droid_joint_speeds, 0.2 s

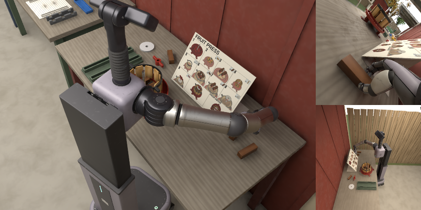R joints 82 65 65 60 -35 -68 -109, 459 -370 31, 0 0 -100, 12 99 0, 25, tips 13 20 104, 20 57 105, 5 58 105, -8 34 49. Torso joints 824. Base. Camera -487 -600 1245, 50 40 -77, 62 -78 0

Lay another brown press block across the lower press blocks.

[0.53, 0.27, -0.05, 0.39, -0.29, -0.24, 0.37, 0.88, 0.000, 0.000, 0.000, 0.000, 0.000, 0.000, 0.000, 0.000, 0.000, 0.000, 0.005, -0.008, 0.000, 0.000, 0.000, 0.00]
